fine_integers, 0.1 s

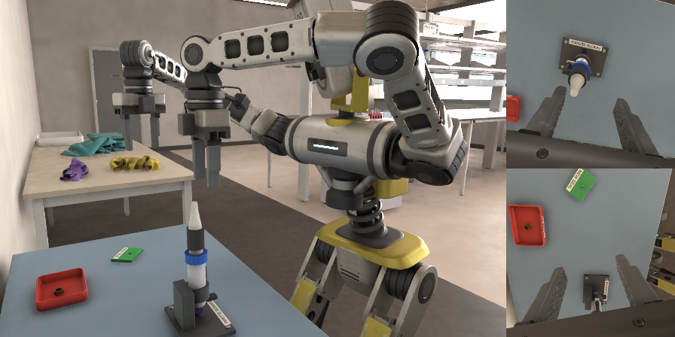R 435 -297 1088, 0 0 -100, -99 -12 0, 58. L 432 -2 1062, 0 0 -100, 16 99 0, 56. Base. Camera 755 553 1208, -60 -77 -20, -79 61 0
43516,-29723,108838,23485,-20856,15,5776,43208,-188,106174,2450,31280,-7,5617,0,0,0

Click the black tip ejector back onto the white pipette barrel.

43518,-29649,108865,23481,-20855,34,5776,40692,4979,107175,2448,31306,10,5617,-11,2,1
